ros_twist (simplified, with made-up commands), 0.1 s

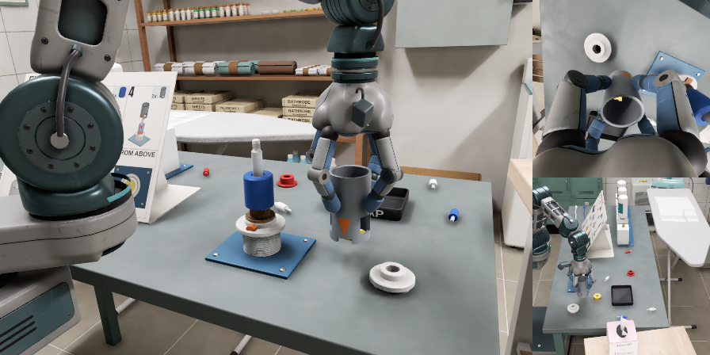R 427 -355 106, 0 1 -100, 37 93 1, 53, tips 0 -35 157, 36 0 158, 0 37 158, -36 0 157. Base. Camera -99 -521 328, 82 47 -33, 48 -87 -5

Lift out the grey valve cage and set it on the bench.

twist: {linear: {x: 0.002, y: -0.004, z: -0.099}, angular: {x: 0.00, y: 0.00, z: 0.00}}
gripper: {position: 0.038}
thumb: {thumb_x: 0.000, thumb_y: 0.000, thumb_z: 0.000}
index: {index_x: 0.000, index_y: 0.000, index_z: 0.000}
middle: {middle_x: 0.000, middle_y: 0.000, middle_z: 0.000}
ring: {ring_x: 0.000, ring_y: 0.000, ring_z: 0.000}
cmd_vel: {linear: {x: 0.000, y: 0.000}, angular: {z: 0.00}}
